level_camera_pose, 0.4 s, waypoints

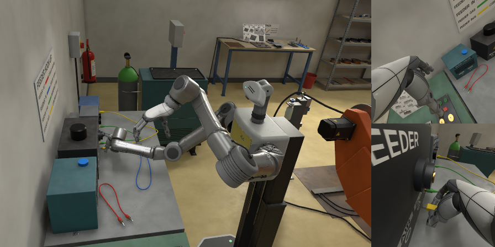R -412 1115 1587, -44 90 -5, -9 1 100, 3, tips 17 36 122, 19 62 124, 7 48 68, -11 47 60. L -71 613 993, 0 100 0, 97 0 23, 104, tips 9 10 133, 25 -112 135, 6 -113 135, -11 -113 131. Base. Camera 2019, 5 48 87, 100 -9 0
R397779647456590495491501600003t500500500i500500500m500500500r500500500 L482653498500600500597500523104t500500500i500500500m500500500r500500500 B500500500

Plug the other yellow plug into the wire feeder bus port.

R396778647456590496484497599000t496513495i502488494m500501499
